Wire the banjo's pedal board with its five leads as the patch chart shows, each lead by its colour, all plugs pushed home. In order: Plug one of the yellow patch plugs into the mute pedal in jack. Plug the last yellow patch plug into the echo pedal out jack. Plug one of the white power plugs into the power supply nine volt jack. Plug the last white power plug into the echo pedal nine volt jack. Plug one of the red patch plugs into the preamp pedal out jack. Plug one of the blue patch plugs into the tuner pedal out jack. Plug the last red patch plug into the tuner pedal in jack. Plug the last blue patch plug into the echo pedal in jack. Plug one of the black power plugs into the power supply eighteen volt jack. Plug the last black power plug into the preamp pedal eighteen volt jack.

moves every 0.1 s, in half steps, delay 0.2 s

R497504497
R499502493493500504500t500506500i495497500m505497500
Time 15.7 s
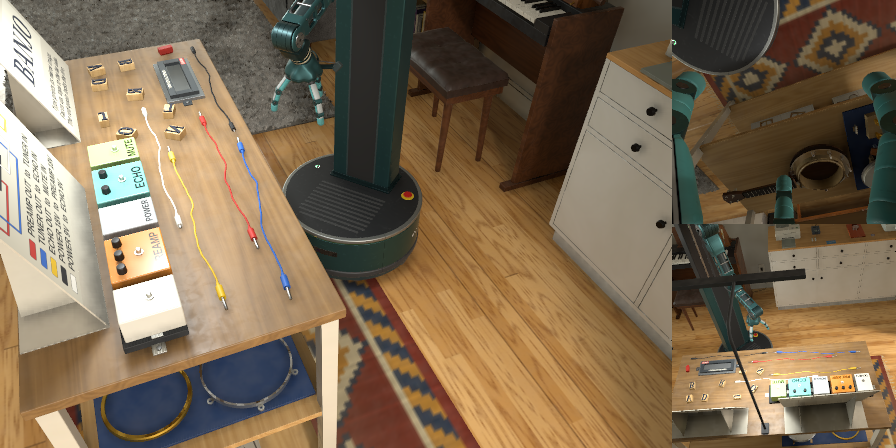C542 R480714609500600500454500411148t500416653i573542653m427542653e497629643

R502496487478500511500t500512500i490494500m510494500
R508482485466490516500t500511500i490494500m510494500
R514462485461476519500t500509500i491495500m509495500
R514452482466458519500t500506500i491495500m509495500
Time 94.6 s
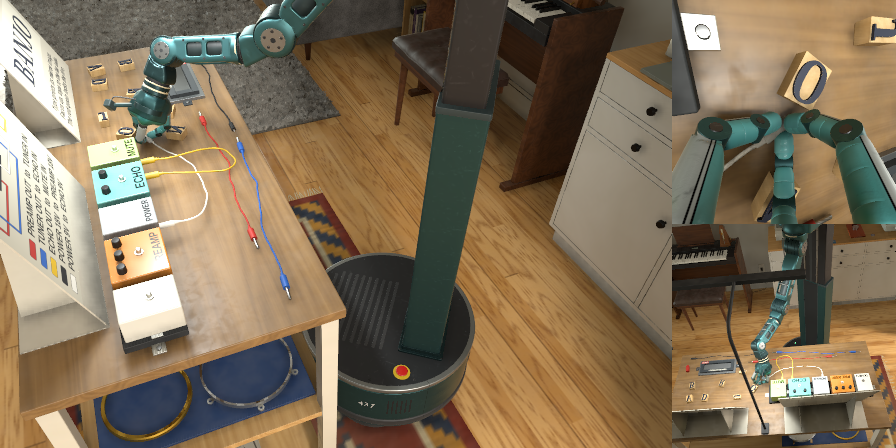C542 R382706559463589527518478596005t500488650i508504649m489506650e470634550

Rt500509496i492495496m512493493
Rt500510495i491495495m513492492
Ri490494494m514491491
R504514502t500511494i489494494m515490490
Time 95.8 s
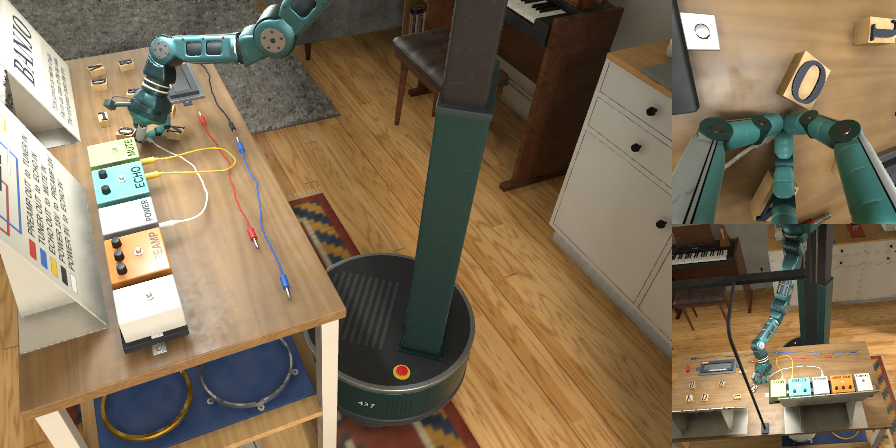C542 R383705559463589527517478596003t500491649i507504649m490506649e470634550

Rt500515490i482490487m522485482
Rt500516490i481489486m523485481
Rt500517490m524484481
Ri477487480
Rt500517489i476486479m526485480
hold
Rt500518488i475485478m527484478
Rt500519488i474485477m528484477
Rt500519487i473484476m529483476
Rt500520487i472484475m529483475
Rt500521486i472484474m530483474
Rt500521485i471483472m531482472
hold
Rt500523484i470483471m532481471
Ri469482470m533481470
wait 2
Ri501500497
Ri509505499
hold
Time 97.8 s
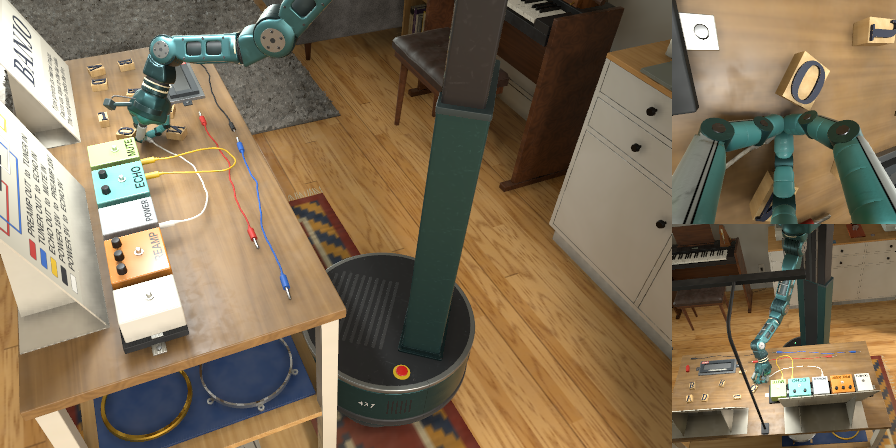C542 R382705559463589527517478596001t500492648i506504649m490506650e470634550

Ri510506500
Ri511506502
Ri507504502
hold
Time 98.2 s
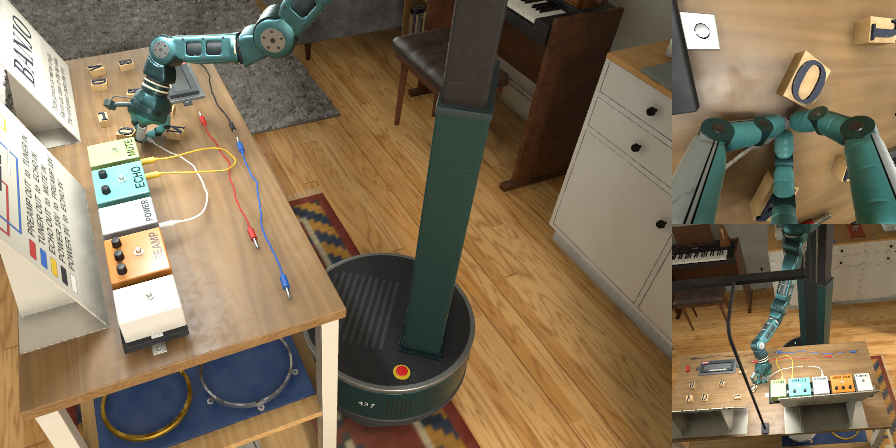C542 R383705559463589527517478596008t500492648i516509648m490506650e470634550

hold
hold
hold
R515494487
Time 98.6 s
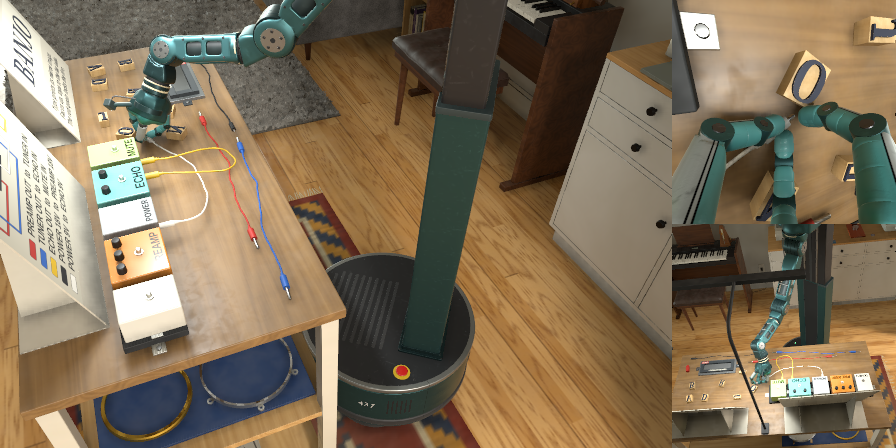C542 R383705559463589527517478596013t500492648i521512650m490506650e470634550

R531476473498498499500
R544446455500482500500
R555428442500462500500
R560424431500444500500
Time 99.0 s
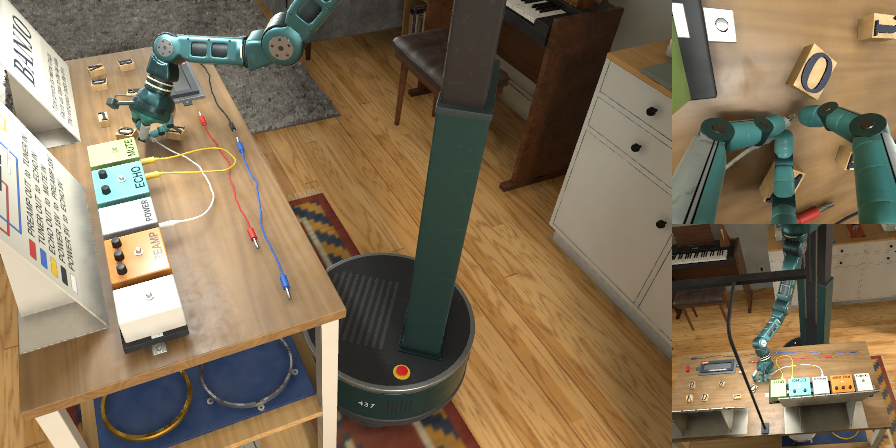C542 R388700554462589525513478597013t500492648i521512650m490506650e477640548

R560430427500434500500
R560444418502430501500
R563462410503430504500
R566484399502436510500
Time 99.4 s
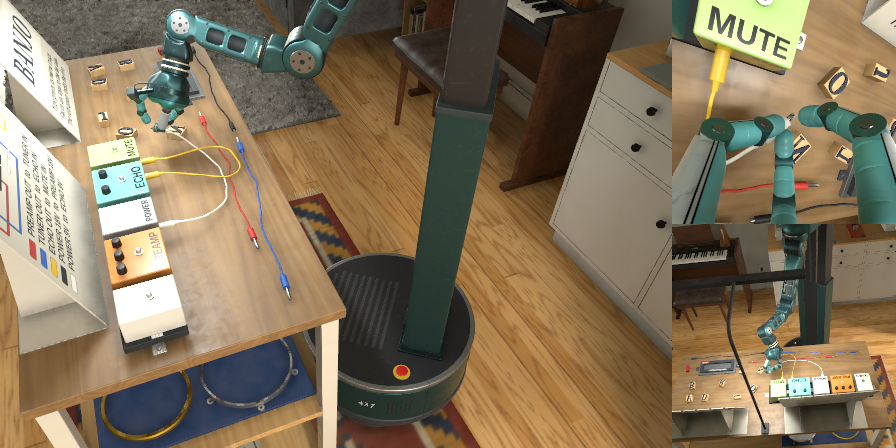C542 R400685539454588507471478593013t500492648i521512650m490506650e486645545

R567504392500442513500
R563530397501452507500
R550548413501460498500
R529558441502472487500
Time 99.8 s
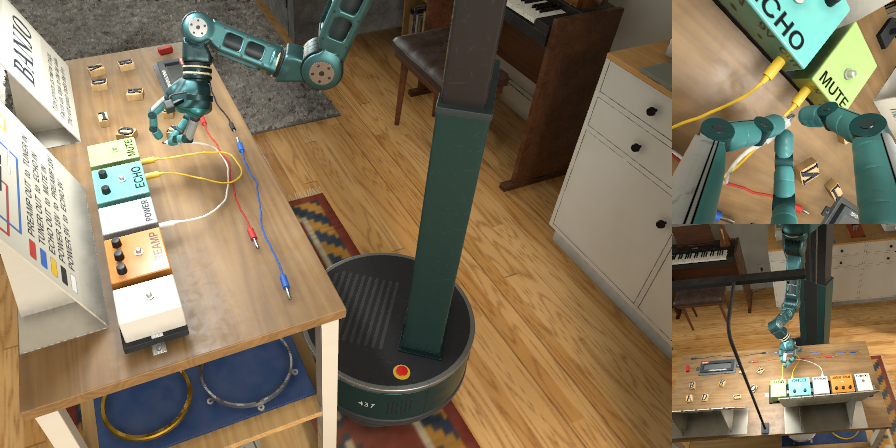C542 R413685518449585488438473574013t500492648i521512650m490506650e496649541

R509556467502482486500
R500536487501490489500
hold
R500502500501500498500
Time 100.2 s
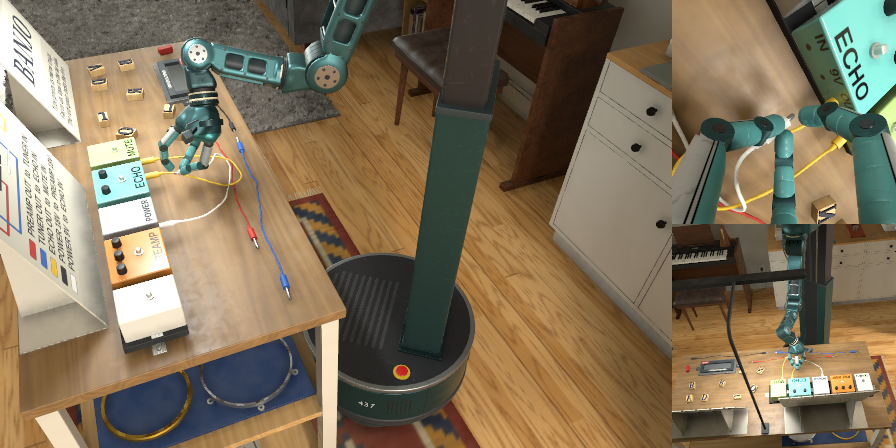C542 R418695509457589482426477563013t500492648i521512650m490506650e494648538

hold
hold
hold
Ri517510503
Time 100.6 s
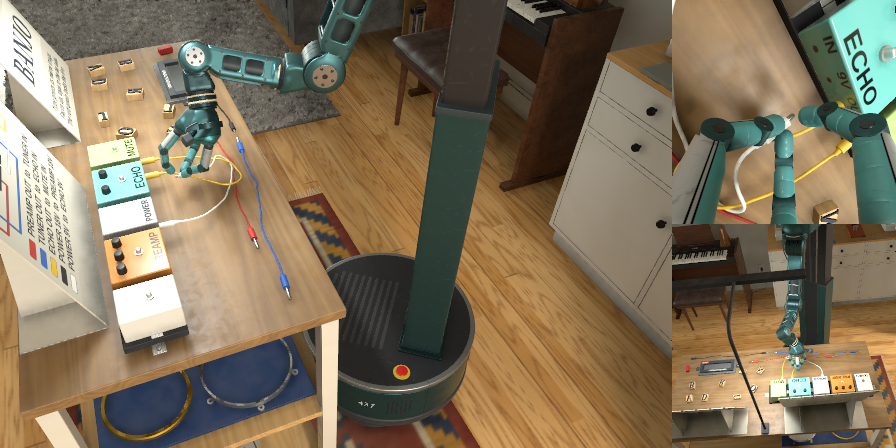C542 R418695509458589482426477563013t500492648i521512650m490506650e494648538

Ri521512505
Ri521512504
Ri521512501
Ri522513499
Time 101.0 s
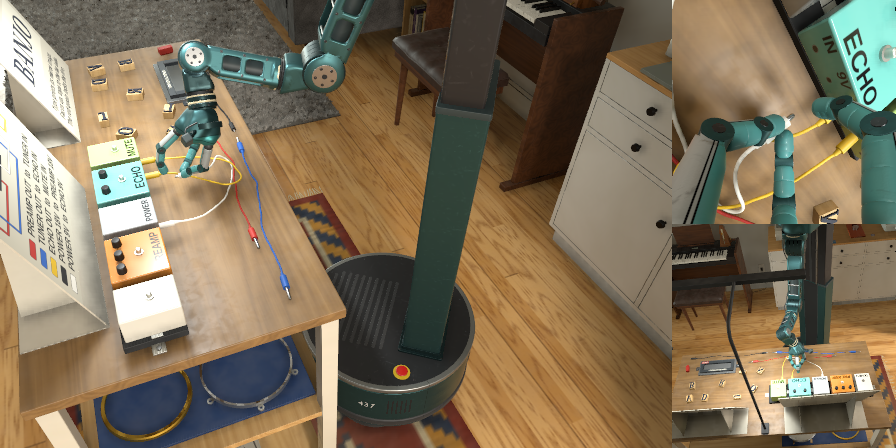C542 R418695509458589483426477563027t500492648i539523654m490506650e494648538

Ri522513497
Ri522512495
Ri521512492
Ri521512490
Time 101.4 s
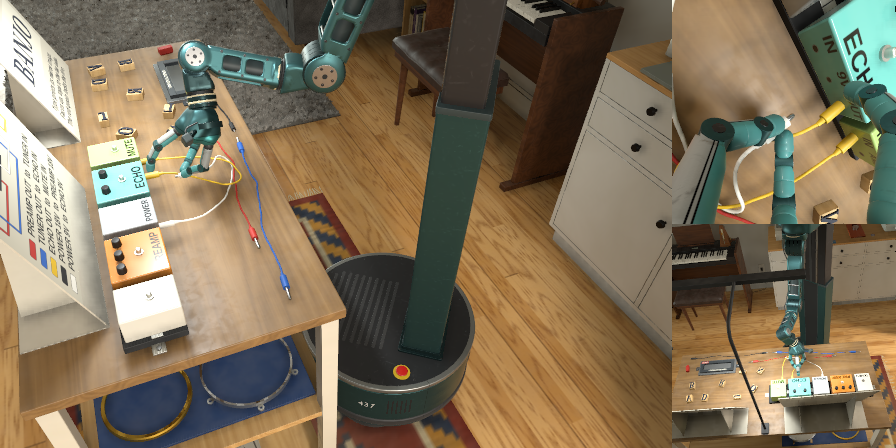C542 R418695509458589483426477563046t500492648i565537652m490506650e494648538

Ri519511489
Ri514508492
hold
R493504497
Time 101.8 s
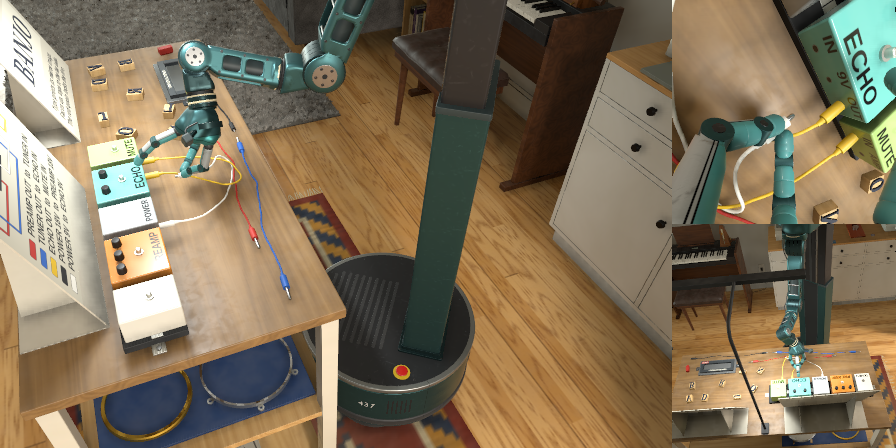C542 R418695509458589483426477563064t500492648i588551641m490506650e494648538

R458510482
R424516468
R432516470
R464512483
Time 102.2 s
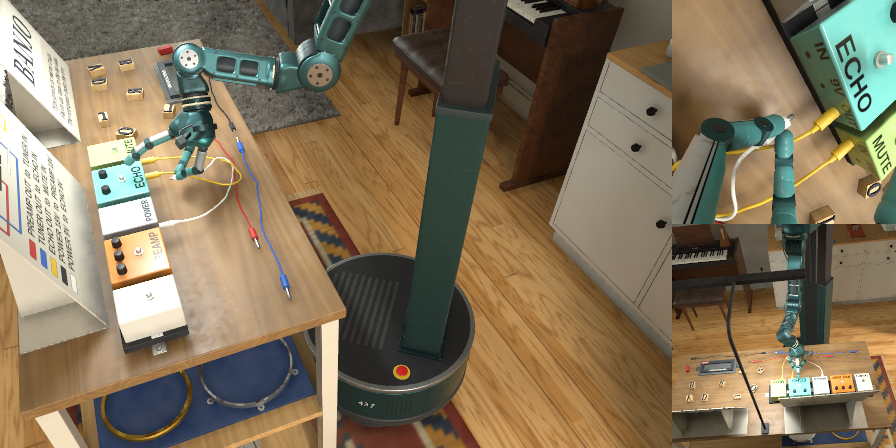C542 R410696506458589483426477563067t500492648i591553639m490506650e486645537

R486506493
R491500496
hold
hold
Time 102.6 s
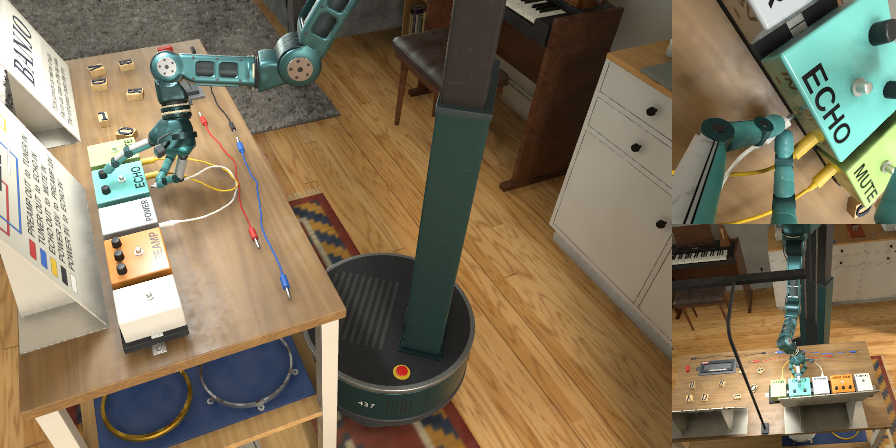C542 R405697503458589483426477563067t500492648i591553639m490506650e481642535

hold
hold
hold
hold
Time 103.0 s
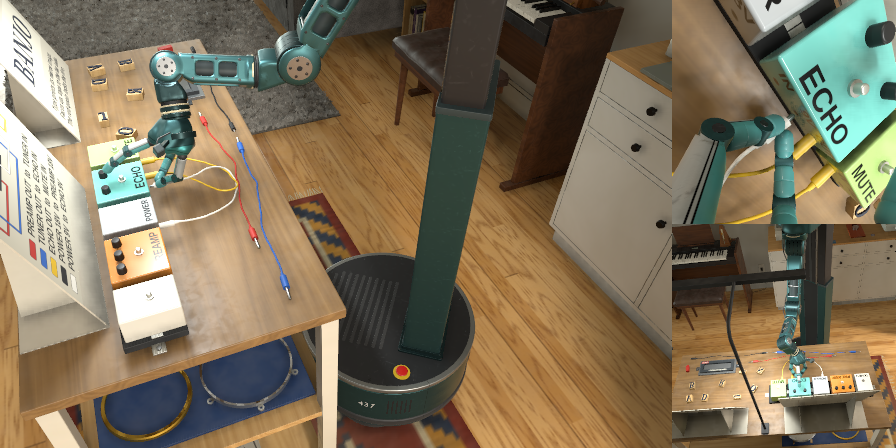C542 R405697503458589483426477563067t500492648i591553639m490506650e481642535

R496502498
R493504497
R487504494
R487502494
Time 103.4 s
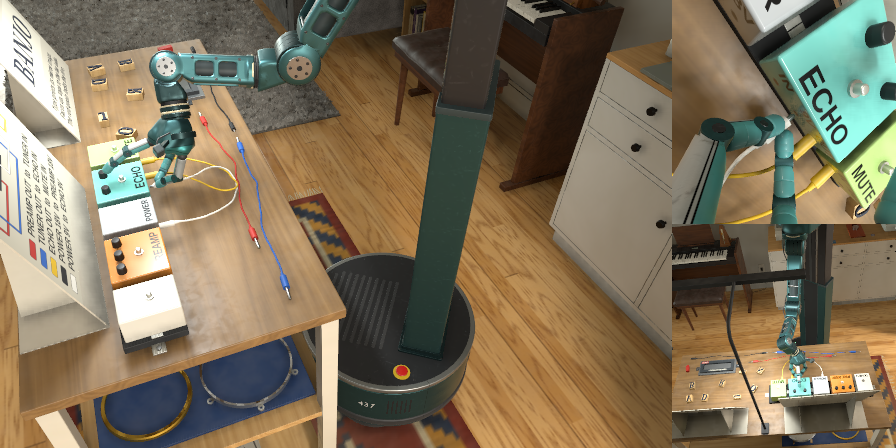C542 R404697503458589483426478563067t500492648i591553639m490506650e480641535

R486502493499500502500
R485502495
R485502495498498504500
hold
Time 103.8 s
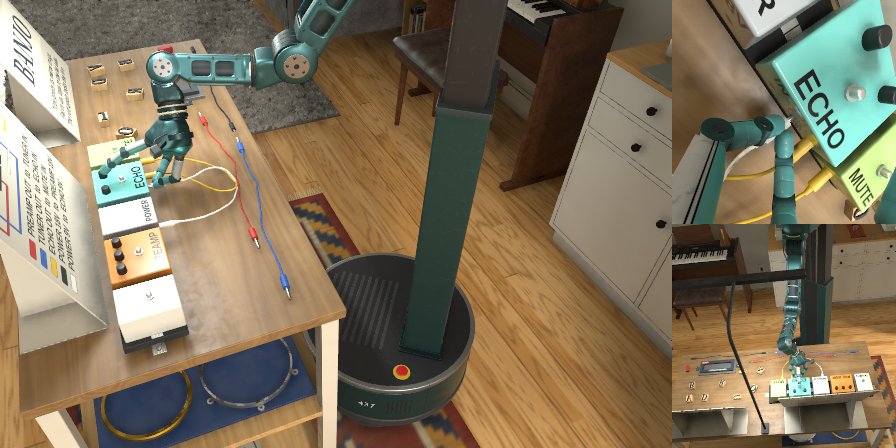C542 R403697502458589482426478563067t500492648i591553639m490506650e479641535

hold
R484502492
R482502491
R478502490498502504500
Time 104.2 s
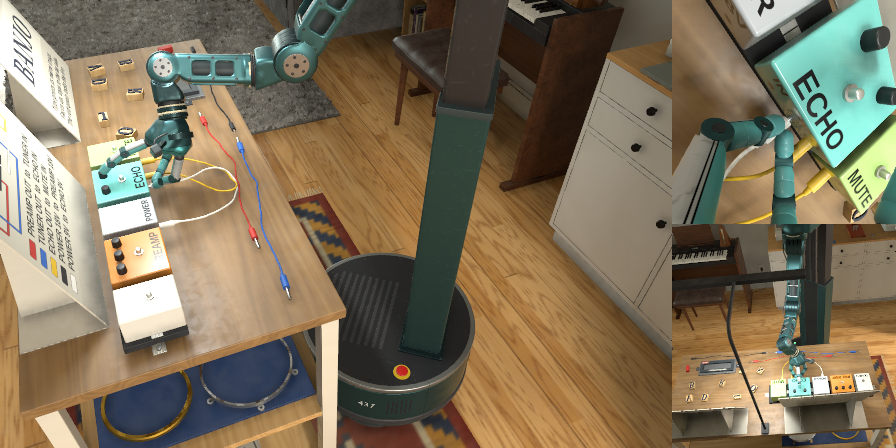C542 R403697502458589482425478563067t500492648i591553639m490506650e478640535

R477502489
hold
hold
hold
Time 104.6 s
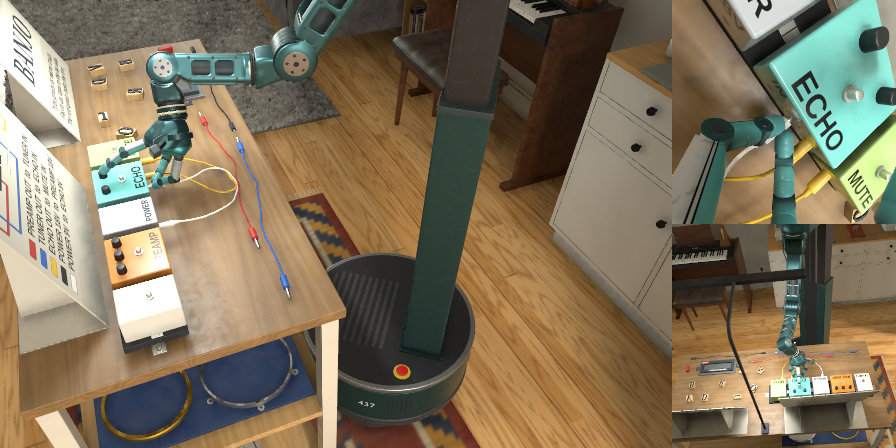C542 R403697502458589482426478563067t500492648i591553639m490506650e477640534

hold
R477506489
hold
hold
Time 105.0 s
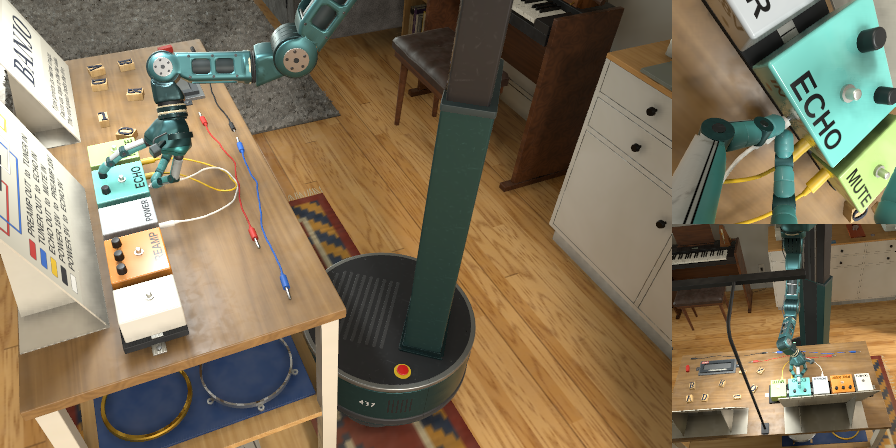C542 R403697502458589482426478563067t500492648i591553639m490506650e475638533

R475506488
R472506489498498504500
R468506487
R467506486500500504500
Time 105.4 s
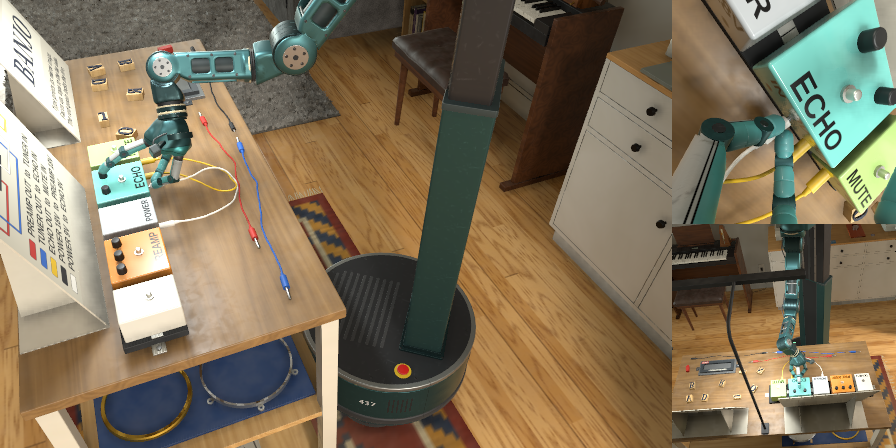C542 R403697502458589481426478563067t500492648i591553639m490506650e474637533

R465506485
R463506484
R470506488498500504500
R470506488
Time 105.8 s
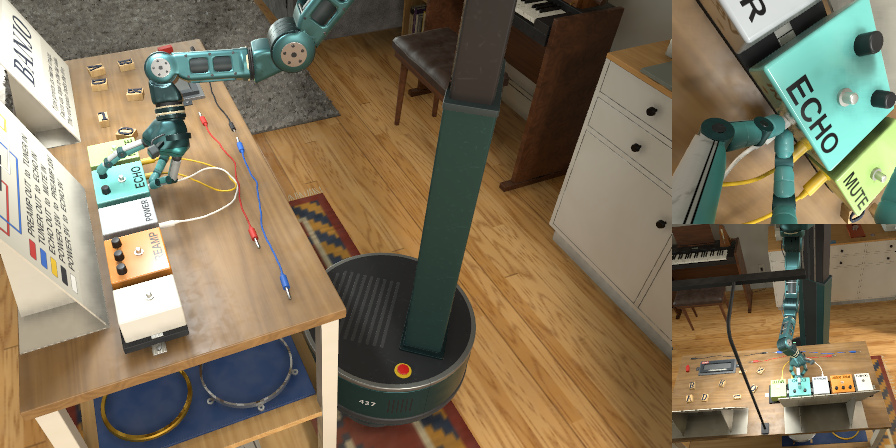C542 R402697502458589482426477563067t500492648i591553639m490506650e472636532

hold
hold
R474506490
R477504491499500502500
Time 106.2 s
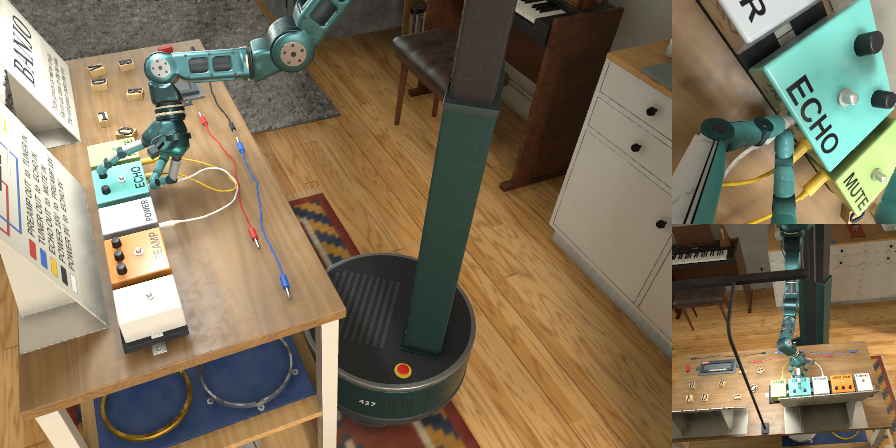C542 R402697502457589482426477563067t500492648i591553639m490506650e472636532

R481504493
R487504496
R491504496
R493504497
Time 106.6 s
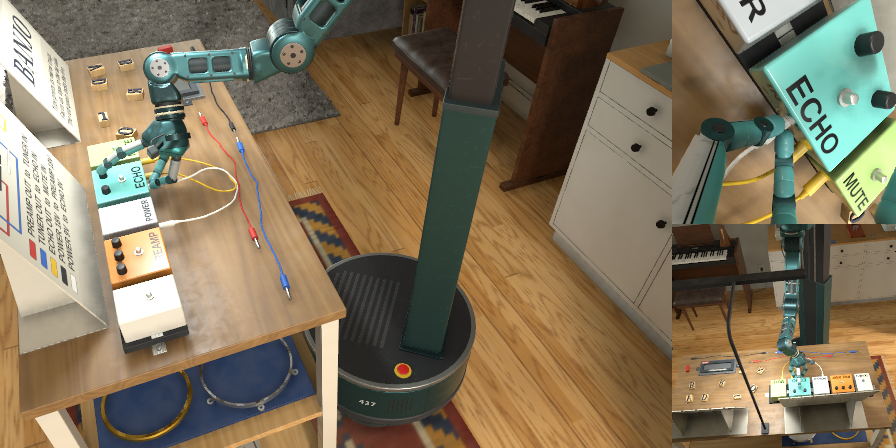C542 R402697502457589482426477563067t500492648i591553639m490506650e473637532

R493502497500500500500
hold
hold
R494502499t500507495i507504496m518489486
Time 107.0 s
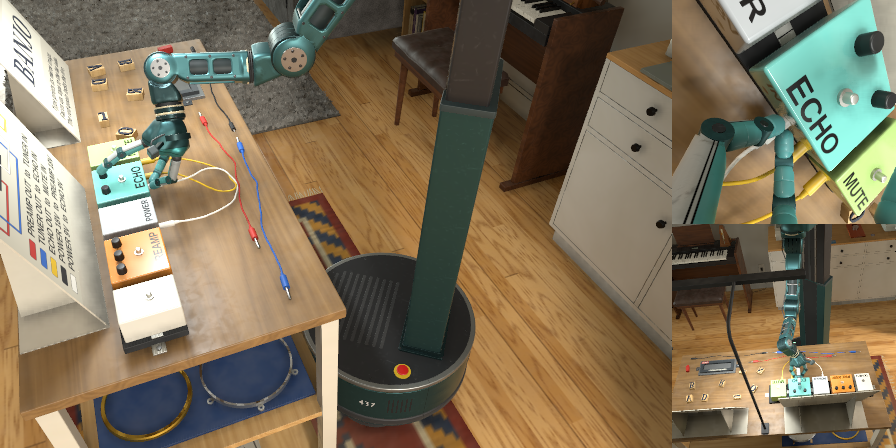C542 R402697502458589483426477563067t500492648i591553639m490506650e475638533

Rt500485500m491505499
Rt500488497i506504495
R496504498497500501500t500488497m491505499
Rt500496501m489506500
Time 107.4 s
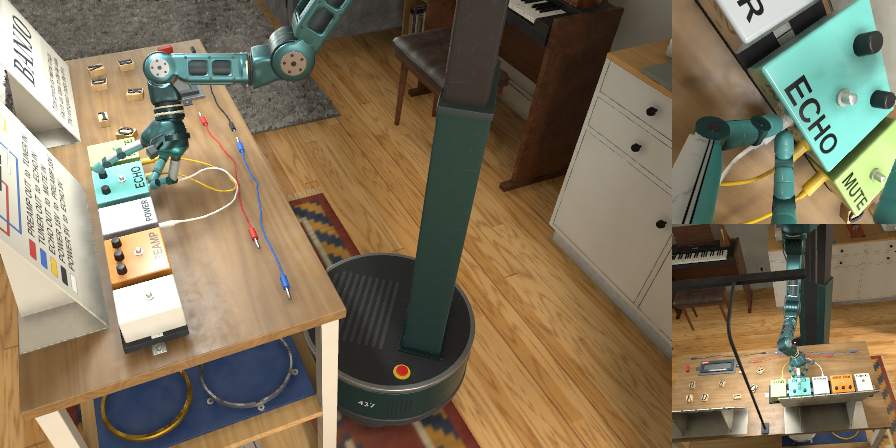C542 R401697501457589482426477563081t500483647i598557635m486508648e477639534

Rt500502503m486508502
Rt500505503m483510504
Rm485509506
Rm493504505
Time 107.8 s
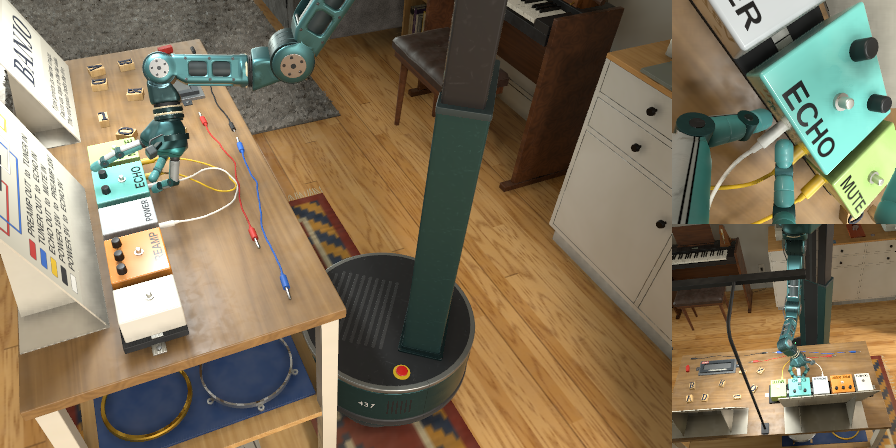C542 R401697501457588481426477563089t500481648i599557634m478513648e478640534

R496510503m500500504
Rm505497503
Rm508495502
R499506502t500494504i474485518m498501501
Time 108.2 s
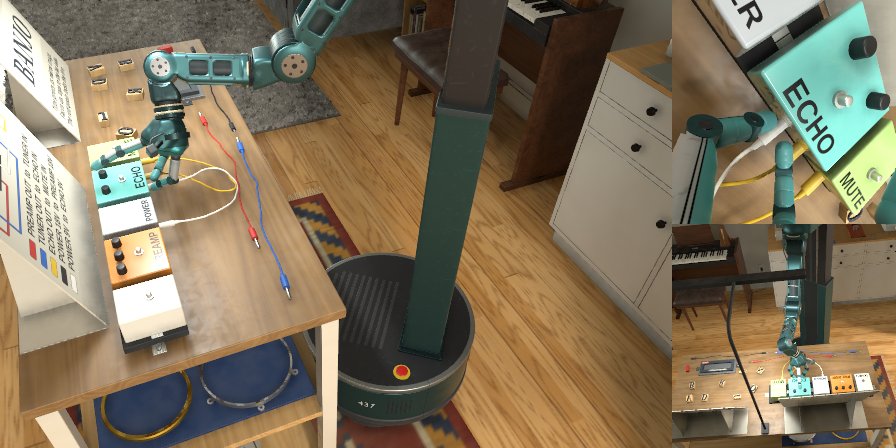C542 R401696501457588482426477563087t500484648i599557634m479512651e478640534

R512492512500492500500t500497504i466481519m501499500
R525478526504484502500i467481515m501500500
R531478533510470516500i481489505
R531490533514460531500i487493501
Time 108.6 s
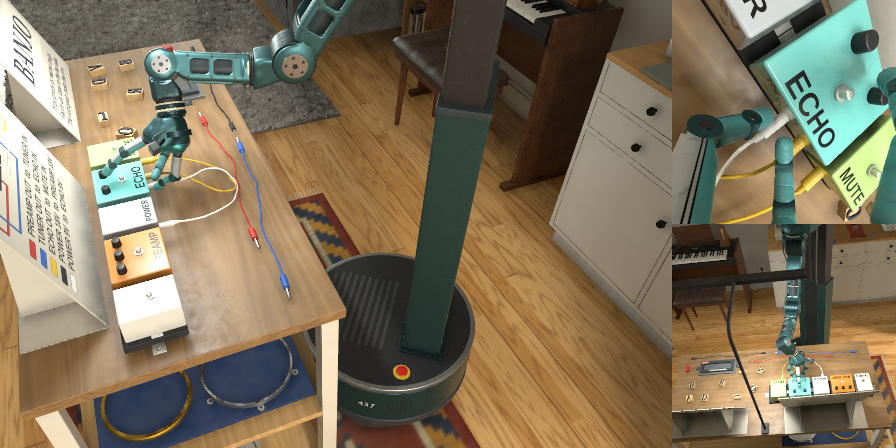C542 R404694504457588481423476559065t500480652i570540651m481511652e480641536

R529498532519454538500i489494500
R524500529524452538500i490494500
R520500527527450535500i489494500
R520500527531448533500i489494500
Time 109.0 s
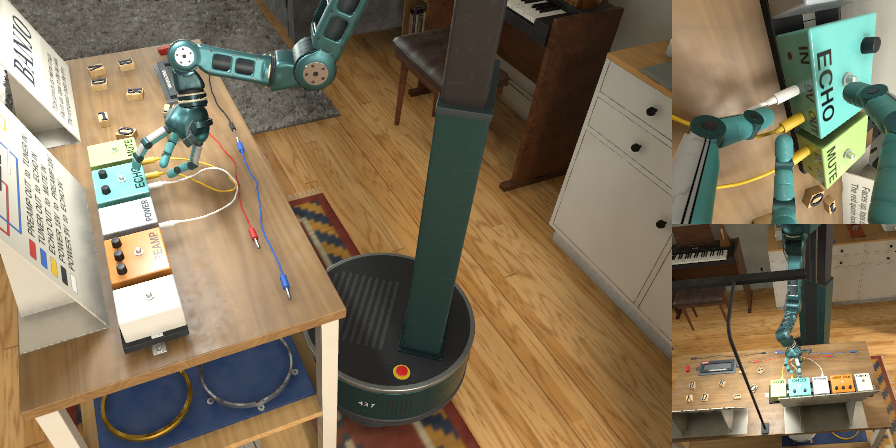C542 R409692511444579476418451529051t500480652i555532652m483510652e492647538

R520498527534448527500i489494500
R519496529537448524500i489494500
R517494528537448520500i490494500
R517494528539448516500i490494500
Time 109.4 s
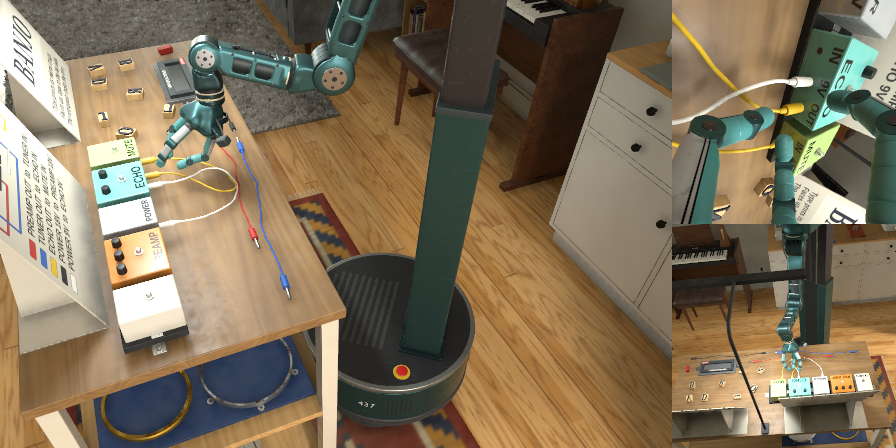C542 R413691517438573471428433485042t500480652i542524652m483510652e500650539

R518492531540448513500i490494500
R518490531542446509500i490494500
R520488532541446507500i490494500
R522484533541446502500i490494500
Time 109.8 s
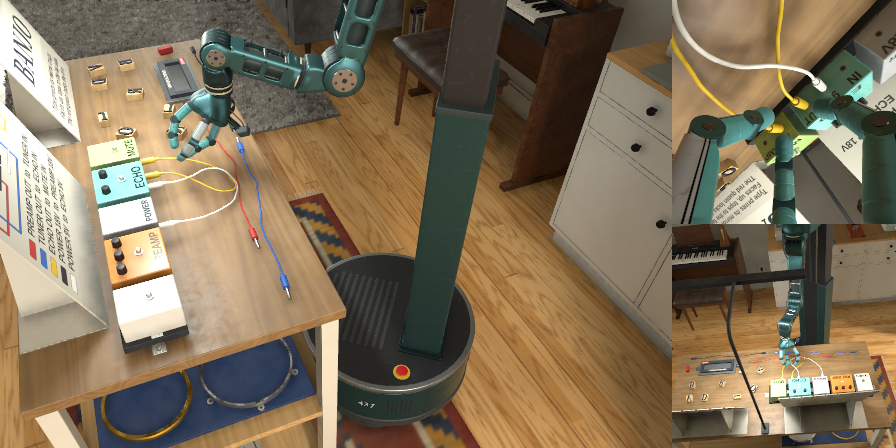C542 R417688523443575468448436443033t500480652i530517652m483510652e505651540

R525482536541448498500i490494500
R527480540540446495500t500505498i495497498m506496498
R532478544537446493500t500499500i499499500m500500501
R537474549532446489500t500501500i498499500m501500500
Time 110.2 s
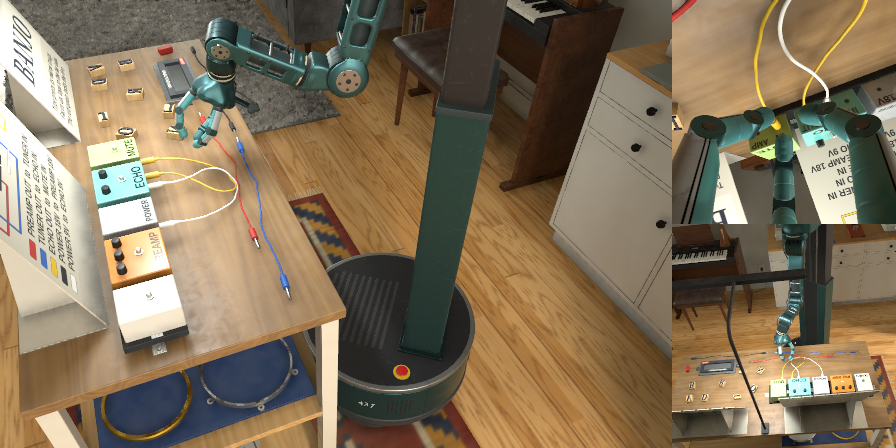C542 R423684531455584471477457413023t500481652i519511652m484509652e506652540

R541474553524446487500t500497501m497502501
R543474558514446489500
R546480566506444496500
R548488572502448505500
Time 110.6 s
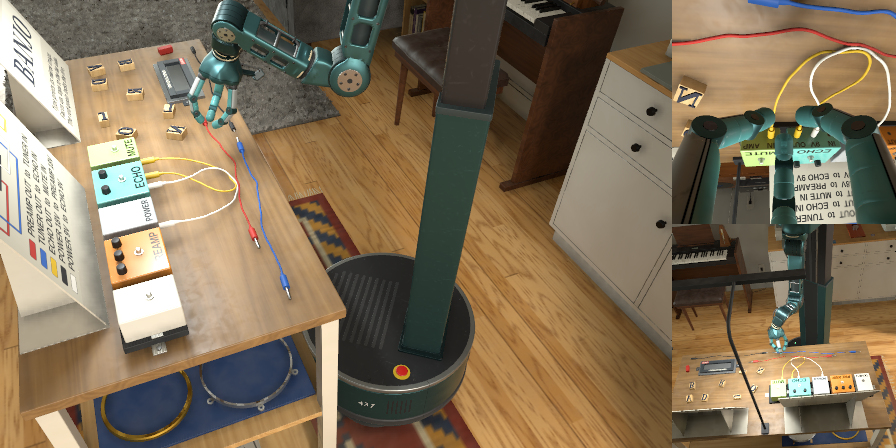C542 R432679542472592472511474404023t500481652i518510652m484509652e508652542

R545494568501462507500
R539496558500480504500
R523498535501492503500
hold
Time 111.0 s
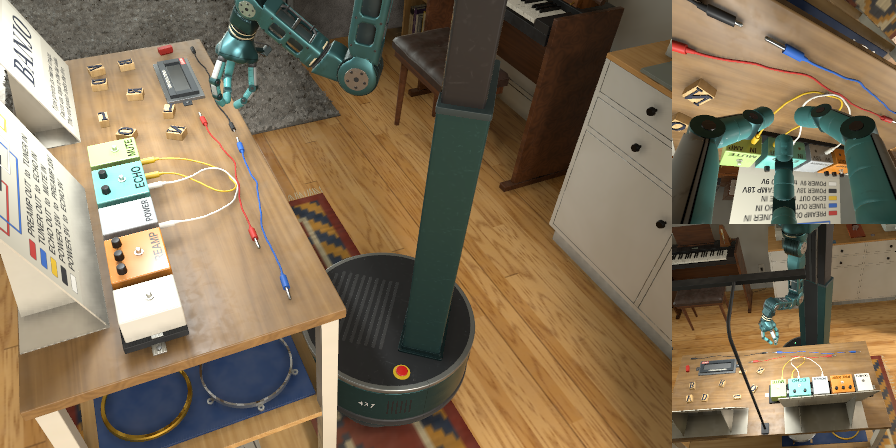C542 R441676556478591465537475411023t500480652i518510652m483510652e515653544

hold
hold
hold
hold
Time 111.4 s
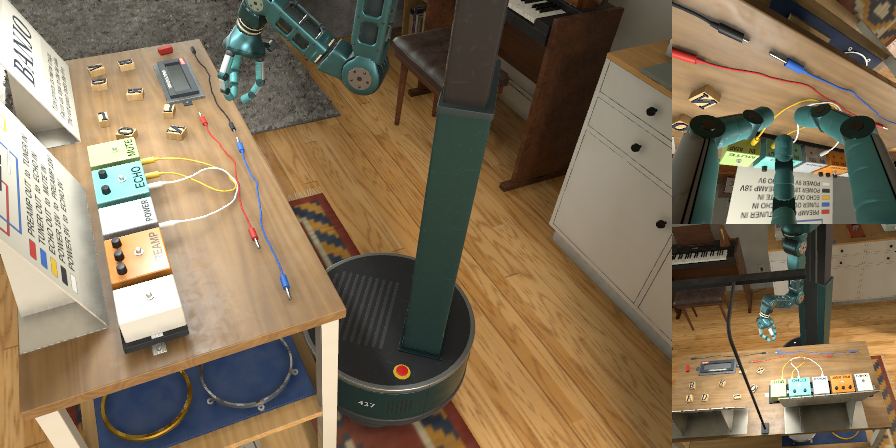C542 R442676558478591465538475411023t500480652i518510652m483510652e516653544

R493504497
R491504496
R492504494
hold
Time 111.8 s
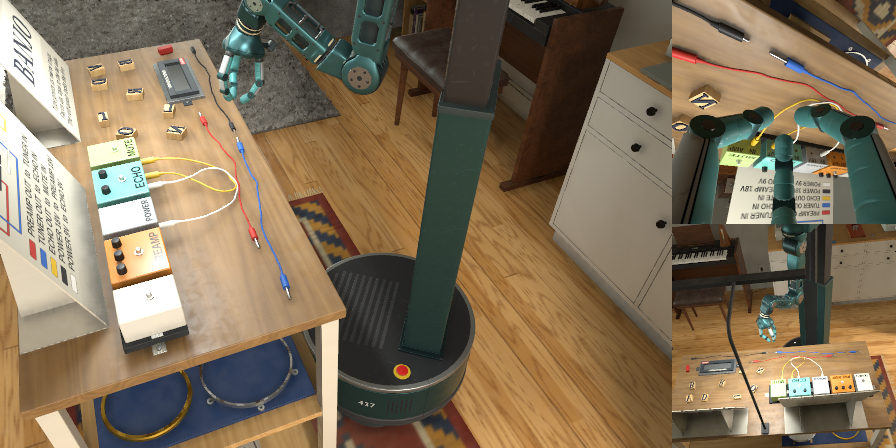C542 R442676557478591465538476411023t500480652i518510652m483510652e515653544

R496504498
hold
hold
B500500506
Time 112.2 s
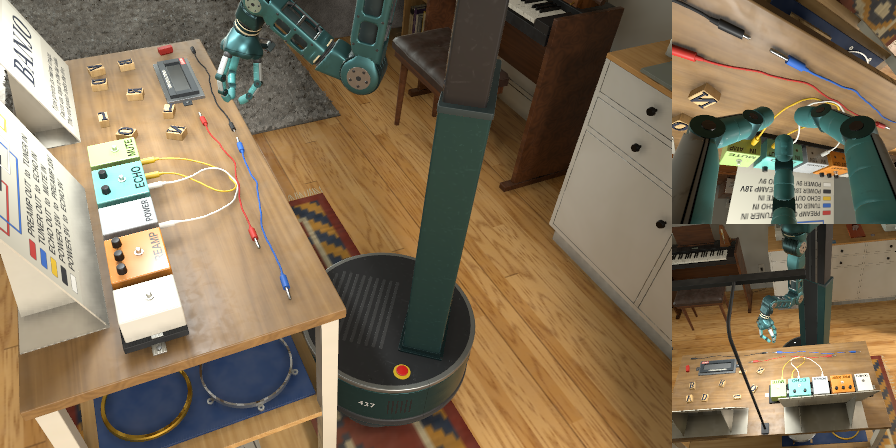C542 R441676557478591466538476411023t500480652i518510652m483510652e515653544

B500500516
B500500530
B500500542
R499502497 B500500553
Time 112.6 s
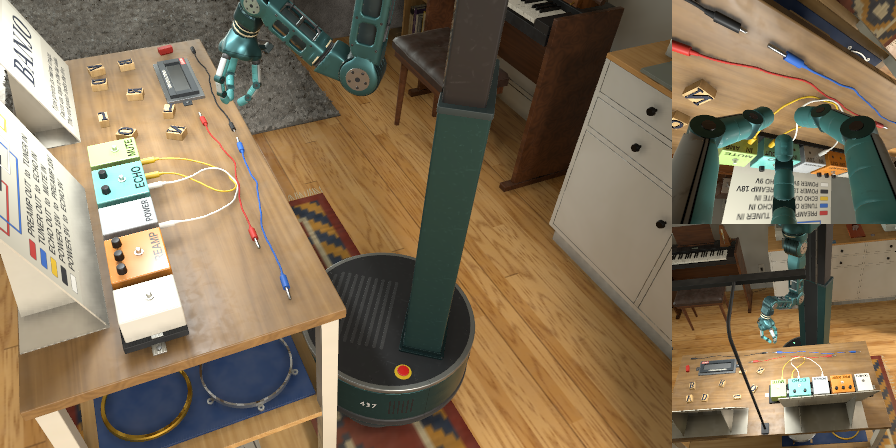C542 R440676553479591465542475412023t500480652i518510652m483510652e515653543

B500500562
B500500570
B500500576
B500500580
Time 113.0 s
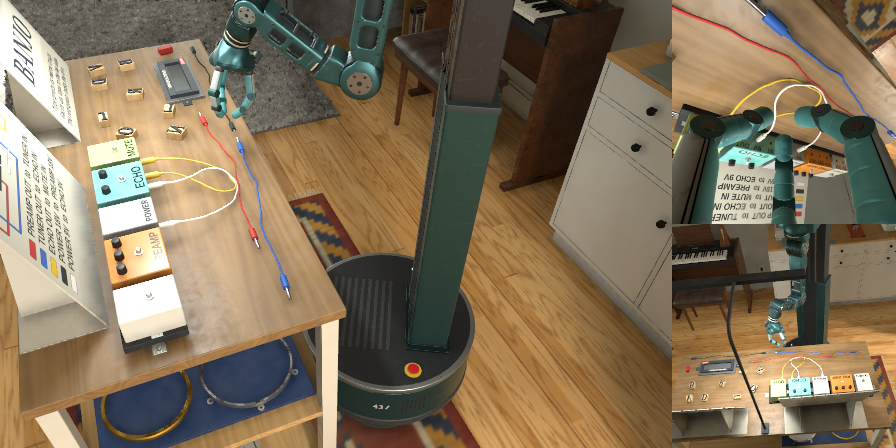C542 R439676535486591462556475421023t500480652i518510652m483510652e514653538

B500500581
B500500582
B500500580
B500500577
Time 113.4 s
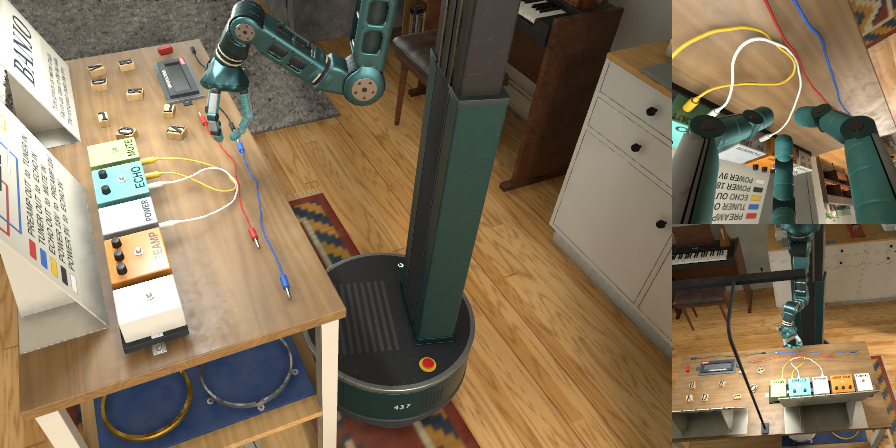C542 R442676512495591459573476436023t500480652i518510652m483510652e515653532

B500500570
B500500563
B500500554
B500500543
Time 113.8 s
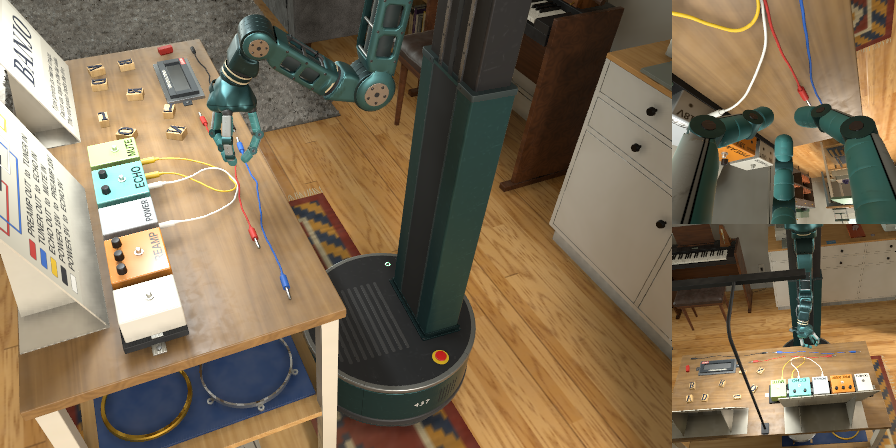C542 R451676492503591459584476452023t500480652i518510652m483510652e514653526

B500500531
R505500502 B500500519
hold
R494506500499500498500
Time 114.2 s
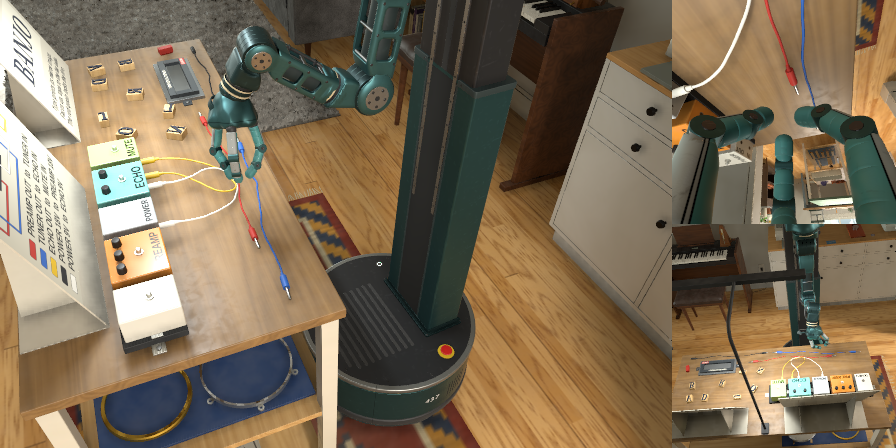C542 R455676483507591460589476460023t500480652i518510652m483510652e515652523

R491506499
hold
hold
hold
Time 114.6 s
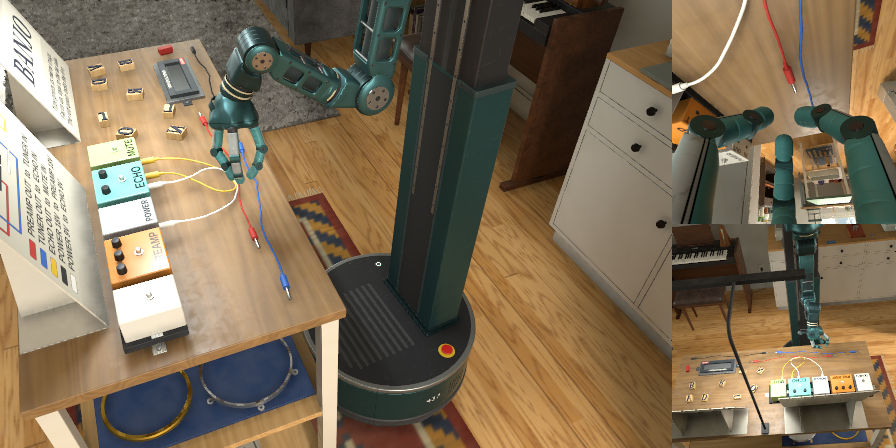C542 R454676483508591459588475461023t500480652i518510652m483510652e515652523

hold
hold
hold
R497496499e516496507
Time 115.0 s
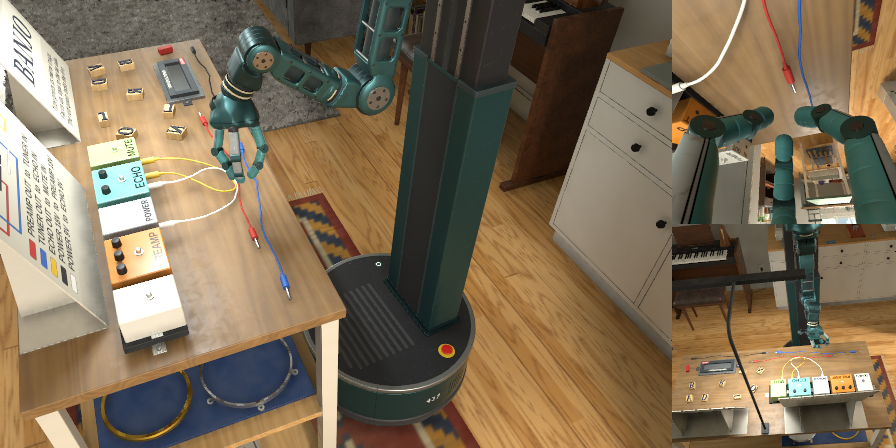C542 R455676483508591459589475461023t500480652i518510652m483510652e515652523

R499482498e516482507
R497468499e516466507
R497464499e516460509
R497474499e516468509
